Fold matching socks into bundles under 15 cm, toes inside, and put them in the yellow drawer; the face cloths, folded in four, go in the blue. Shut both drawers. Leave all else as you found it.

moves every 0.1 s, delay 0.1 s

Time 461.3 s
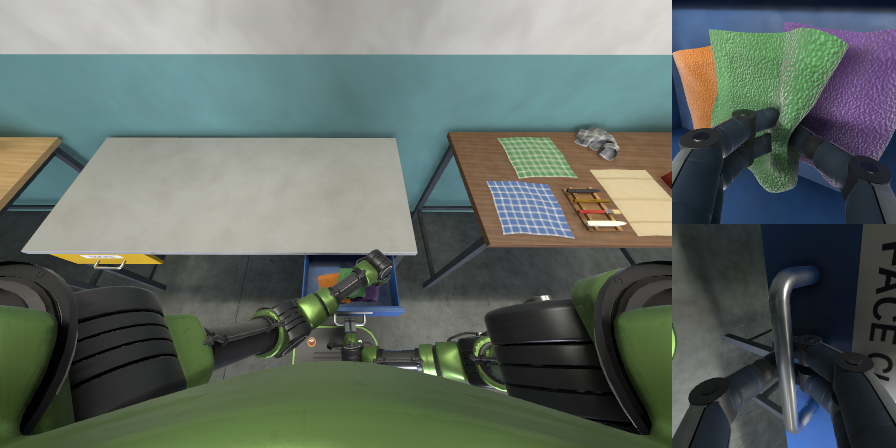C561 R511745275500564577499423564000t500499643i512500644m488500644e584650244 L525734311459591500591541500004t500509643i512488647m488488646e466651261 E500560

hold
hold
hold
L500500499
hold
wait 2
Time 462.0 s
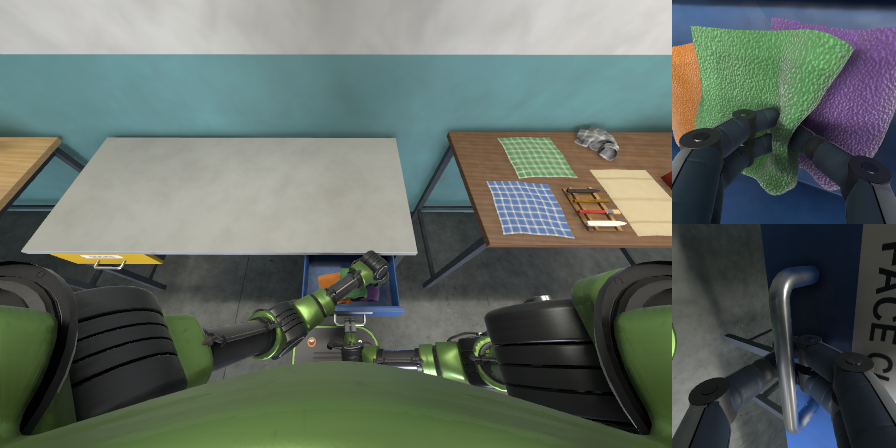C561 R511745275500564577499423564000t500499643i512500644m488500644e584650244 L526737311466594500594534500004t500509644i512489647m488488646e464652260 E500560

hold
Lt500474485i500522488m500522489
Lt500492495i500507495m500507496
Lt500513501i500489499m500489500
Lt500521502i500483500m500483500
L499499499t500523502i500481500m500482500
Li500487501m500488500
Lt500505500i500495500m500496500
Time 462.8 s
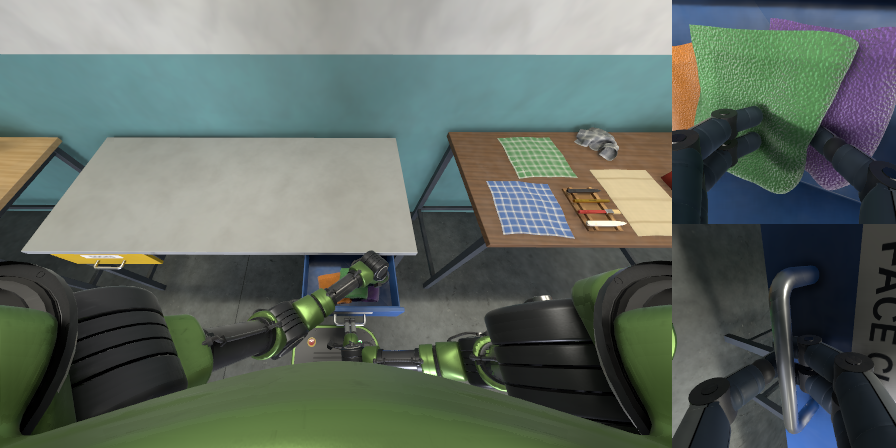C561 R511745275500564577499423564000t500499643i512500644m488500644e584650244 L526736311466594500594534500043t500531645i512471646m488471646e464652260 E500560

hold
Lt500498500i500501500
L499498499
hold
hold
L499498499
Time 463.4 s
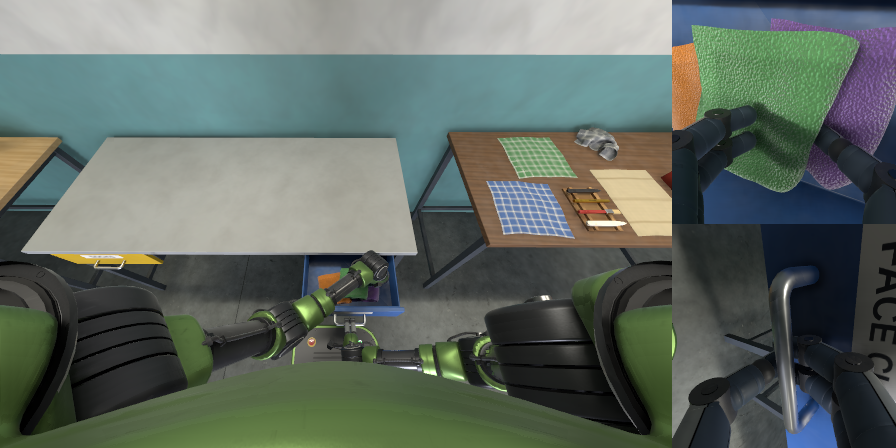C561 R511745275500564577499423564000t500499643i512500644m488500644e584650244 L526736311466594500594534500043t500531645i512470646m488470646e464652260 E500560

L499498499
hold
L499498499
L499498499
L499497499
hold
